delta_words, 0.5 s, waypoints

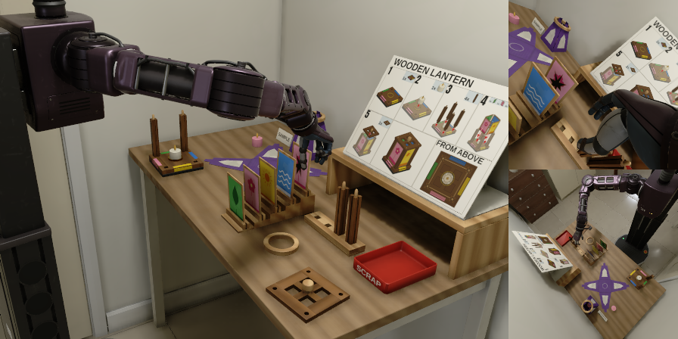R 150 518 1152, -1 100 0, 74 1 67, 41, tips 13 12 105, 20 66 106, 5 66 105, -9 34 55, -18 33 50. Base. Camera 1512, 1 42 91, 100 -1 0

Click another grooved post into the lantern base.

R right 76 down 3 near 51 cw 13 tipright 1 open 1t500500500i500501500m500500500r500500499l500500500 B500500500
